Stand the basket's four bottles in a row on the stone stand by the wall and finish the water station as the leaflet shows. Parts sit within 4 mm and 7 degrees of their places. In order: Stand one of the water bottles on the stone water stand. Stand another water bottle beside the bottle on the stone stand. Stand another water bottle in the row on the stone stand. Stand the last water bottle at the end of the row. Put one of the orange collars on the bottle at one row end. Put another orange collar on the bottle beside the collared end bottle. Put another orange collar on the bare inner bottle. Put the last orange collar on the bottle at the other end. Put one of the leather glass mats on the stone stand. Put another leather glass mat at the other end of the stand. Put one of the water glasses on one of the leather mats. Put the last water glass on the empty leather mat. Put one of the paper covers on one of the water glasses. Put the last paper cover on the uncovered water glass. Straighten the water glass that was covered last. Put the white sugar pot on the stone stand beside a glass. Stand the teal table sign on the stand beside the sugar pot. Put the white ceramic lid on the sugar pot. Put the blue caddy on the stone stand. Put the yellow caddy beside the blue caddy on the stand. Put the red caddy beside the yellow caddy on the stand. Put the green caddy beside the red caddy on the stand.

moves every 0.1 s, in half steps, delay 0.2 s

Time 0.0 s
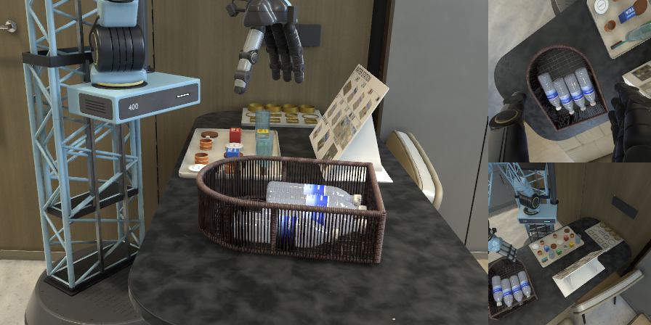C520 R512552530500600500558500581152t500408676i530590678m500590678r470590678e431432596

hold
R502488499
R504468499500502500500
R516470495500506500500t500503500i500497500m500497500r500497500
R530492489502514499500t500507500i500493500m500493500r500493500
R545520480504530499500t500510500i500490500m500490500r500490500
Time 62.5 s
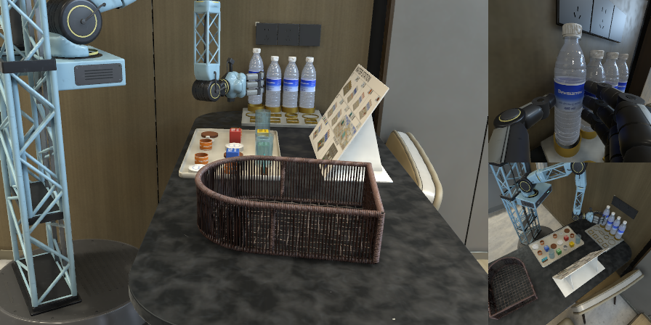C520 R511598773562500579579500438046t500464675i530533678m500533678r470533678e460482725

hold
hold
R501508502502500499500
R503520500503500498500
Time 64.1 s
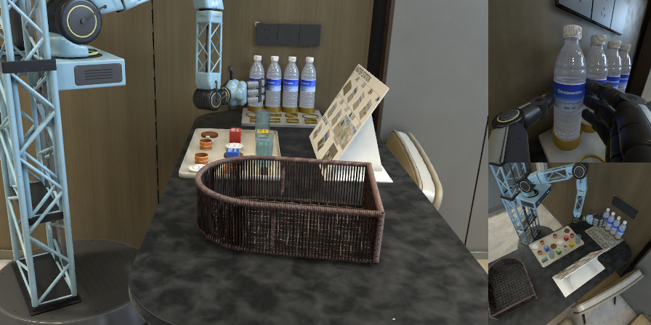C520 R512605773562499579579500438052t500461675i530536678m500536678r470536678e462490727

Rm500506500r500506500
Rt500497500
R498496497t500502500i500498500m500498500r500498500
R489486483t500507500i500495500m500494500r500494500
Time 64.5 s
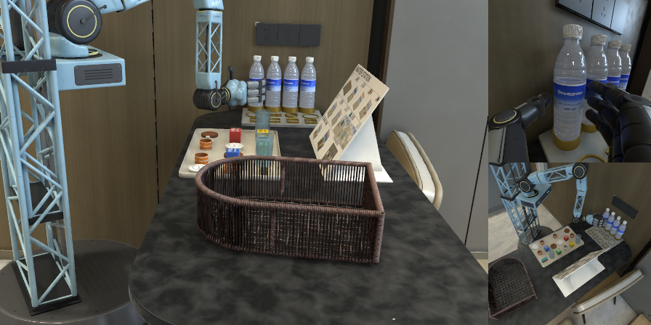C520 R512605773562499579579500438067t500453676i530543678m500544678r470544678e462490727

R480474465497500502500t500510500m500495500r500495500
R468470433484502505500t500505500i500495500m500495500r500495500e479436483
R461472411471506508500t500505500i500495500m500495500r500495500e464412483
R460478407457508510500t500504500i500495500m500495500r500495500e448396479
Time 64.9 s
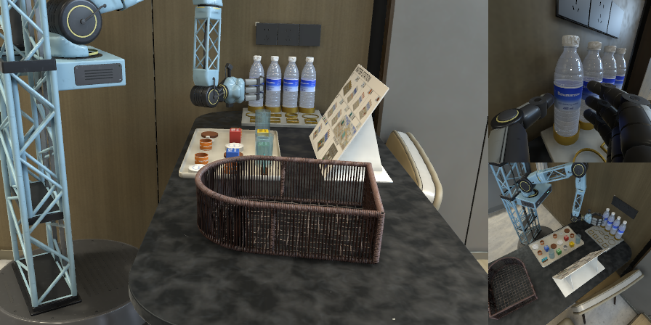C520 R508601766562504578578498438055t500461676i530538678m500539678r470539678e460483725

R467486412450510514500t500506499i500497500m500497500r500498500e433384476
R468492413447512516500t500502500r500499500e421382473
R468494411446512519500r500499500e413384466
R470494409445512520500i500499500m500499500e408388463
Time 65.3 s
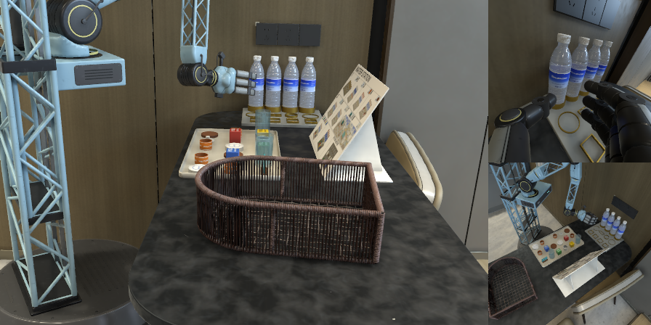C520 R500598746566534567575484435046t500465675i530534678m500534678r470535678e448461720

R470496407444512523500e408396457
R468500403446510525500e414408455
R469502402447508526500e420422456
R470504399449506529500e426438464
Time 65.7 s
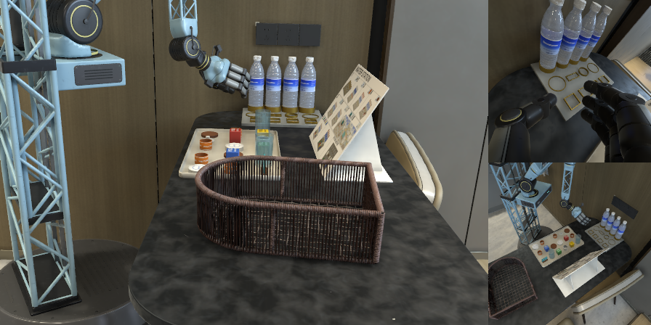C520 R494598726562565544574471439046t500464676i530534678m500534678r470534678e431440712

R469506398450506534500
R468510391450504537500
R470512384452500540500
R474512398460496536500
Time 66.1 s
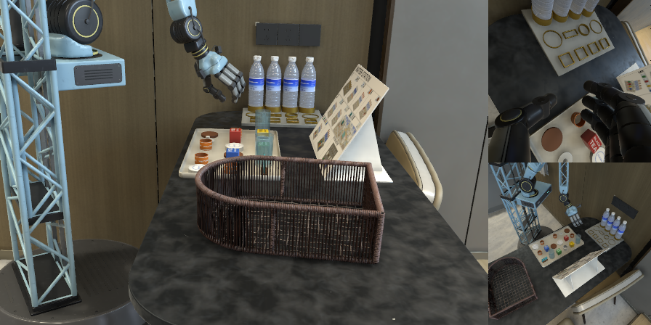C520 R486600704546587516579468447046t500464676i530533678m500533678r470534678e420430703

R482510418469494529500
R483510432475494527500
R486512433478494527500
R483516422475492530500e547508456
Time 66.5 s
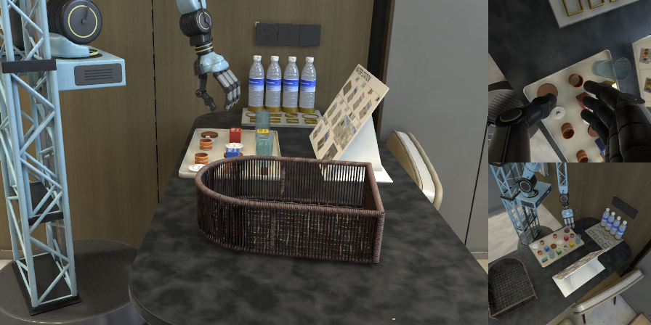C520 R481603685525597496587475457046t500464676i530533678m500533678r470534678e426426689

R479522415475488532500e550518473
R474530411476486534500
R474540401477484533500
R478542410481488525500
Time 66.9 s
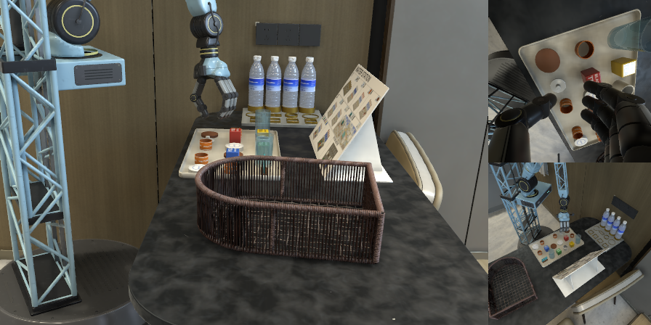C520 R476607667505598480594489468046t500464676i530533678m500533678r470534678e436430682

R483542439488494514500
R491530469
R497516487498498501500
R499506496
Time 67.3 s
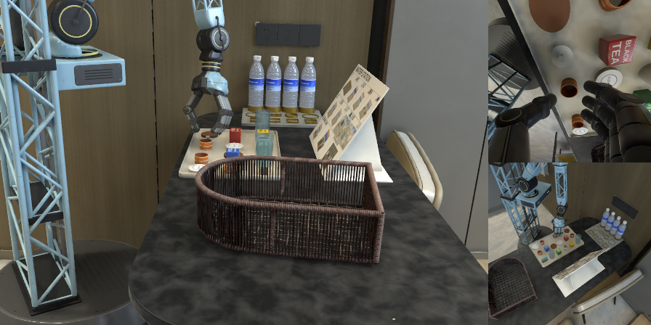C520 R472616653494596472597498474046t500464676i530533678m500533678r470534678e447437682

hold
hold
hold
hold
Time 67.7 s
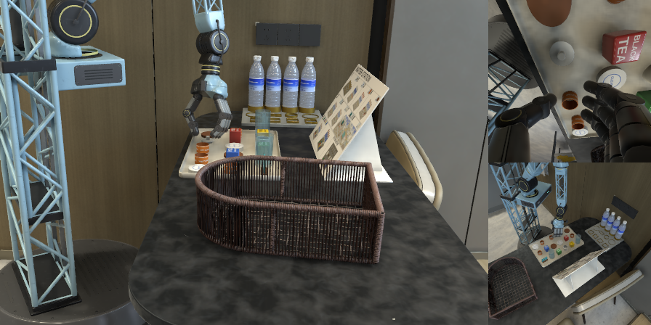C520 R472616652494596472597499475046t500464676i530533678m500533678r470534678e448438682

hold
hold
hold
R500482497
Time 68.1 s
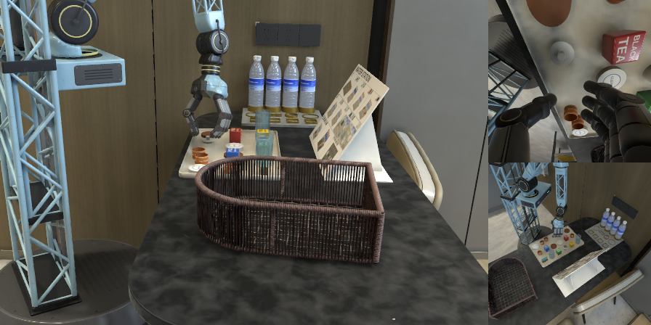C520 R472616652494596472597498475046t500464676i530533678m500533678r470534678e448438682

R498466491498504501500
R496468472498520501500
R494482457497538500500
R496494450497556502500
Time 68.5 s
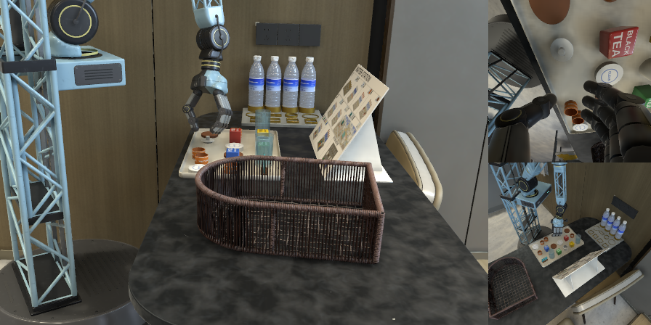C520 R471611650492596471595498469046t500464676i530533678m500533678r470534678e445434678

R495500451497568502500
R495506451495572504500
R495510451496568505500
R496518455498550504500e536522449
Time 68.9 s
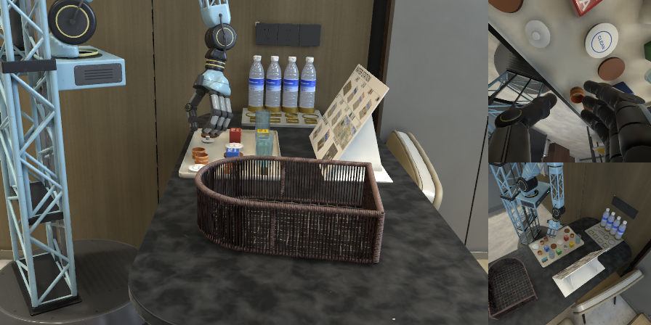C520 R470611638476594477567498425046t500464676i530533678m500533678r470534678e450436670

R496524462498530501500e531522461
R497518477500514500500e521514481
R498508491500506500500e511506494
hold
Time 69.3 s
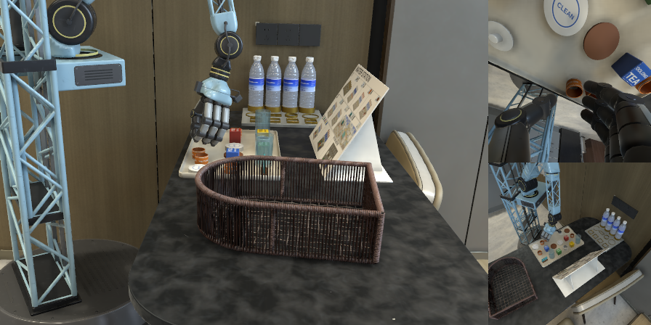C520 R469615632471594481550498413046t500464676i530533678m500533678r470534678e456440662

hold
hold
R499484498
R501472494500496500500
